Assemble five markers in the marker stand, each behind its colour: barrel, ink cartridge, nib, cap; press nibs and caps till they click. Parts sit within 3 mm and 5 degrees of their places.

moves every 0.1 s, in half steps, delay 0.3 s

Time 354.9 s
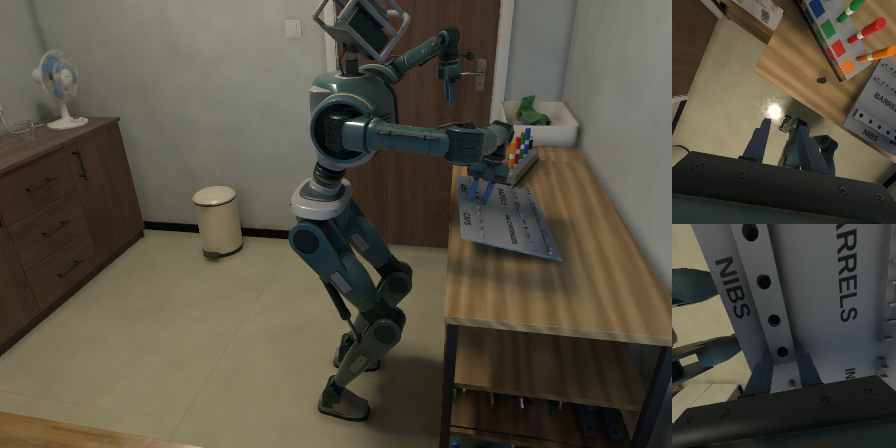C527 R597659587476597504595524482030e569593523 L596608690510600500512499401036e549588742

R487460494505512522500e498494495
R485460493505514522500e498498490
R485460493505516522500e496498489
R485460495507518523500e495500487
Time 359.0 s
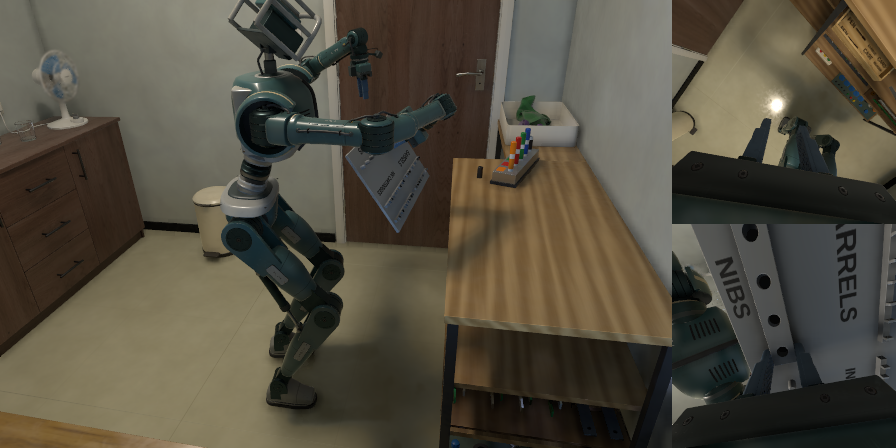C527 R527622617422556528553583480030e520592546 L518608723510600502529499404036e465588766

B500504514
B498506522
B497509530
B496511537
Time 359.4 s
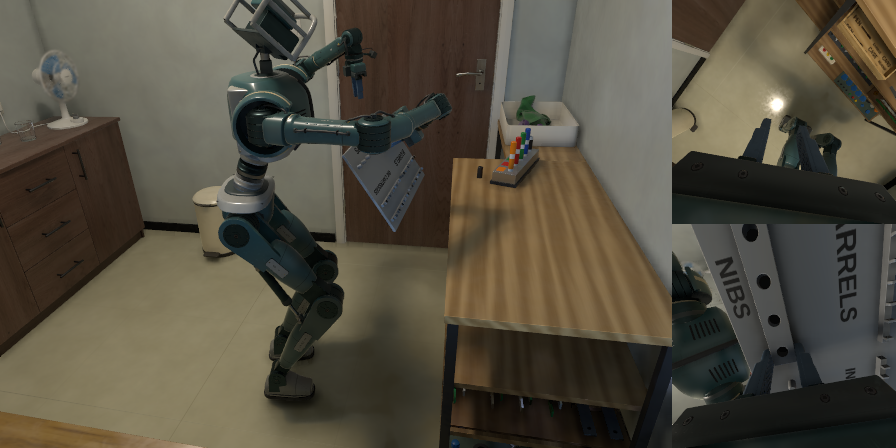C527 R526622621422556527553583482030e519592550 L514608726509600502532499405036e457588768

B495512544
B494514551
B494516557
B493517562
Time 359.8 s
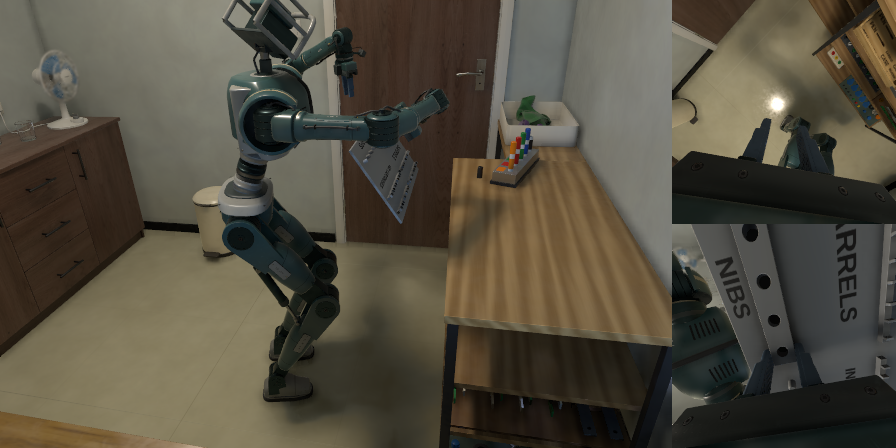C527 R525622635419556518555583488030e526592564 L502608739509600503542499409036e441588774

B493518567
B492520572
B492521576
B491521579
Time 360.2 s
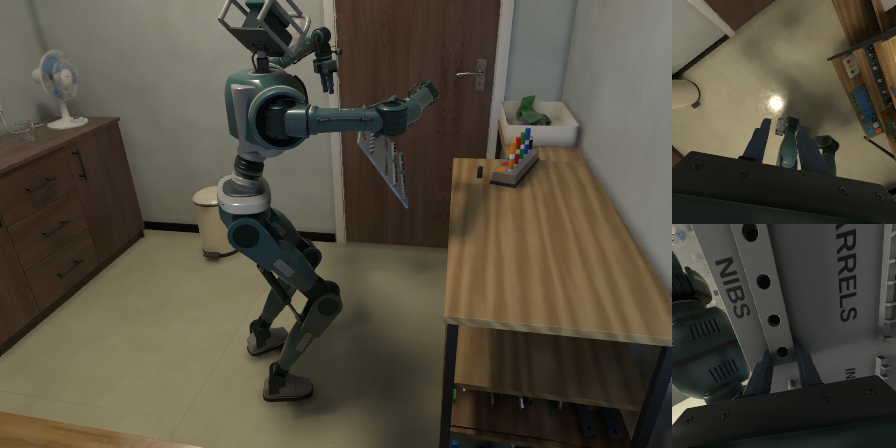C527 R522622656417556505556583496030e533592582 L482608754508600504556499417036e420588779

B491522581
B491522583
B491523583
B490523584
